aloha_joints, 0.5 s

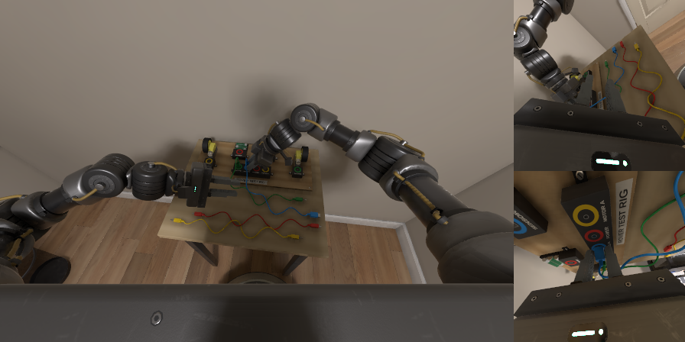R joints 64 14 -68 78 -66 -12 57, 566 27 855, 7 56 -82, -99 12 0, 22. L joints 41 49 -55 133 -40 -7 6, 393 65 969, 14 -90 -40, -56 26 -79, 24. Torso joints 736. Base. Head 0 54. Camera 124 0 1422, 59 0 -81, 0 -100 0
[0.713, 0.858, -0.957, 2.320, -0.703, -0.123, 0.110, 0.22, 1.114, 0.240, -1.194, 1.363, -1.159, -0.201, 1.002, 0.20, 0.736, 0.000, 0.000, 0.000, 0.000, 0.944]

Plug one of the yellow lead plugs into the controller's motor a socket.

[0.774, 0.653, -1.105, 2.269, -0.821, -0.234, -1.001, 0.22, 1.238, 0.426, -1.183, 1.617, -1.237, -0.079, 1.084, 0.20, 0.736, 0.000, 0.000, 0.000, 0.001, 0.943]
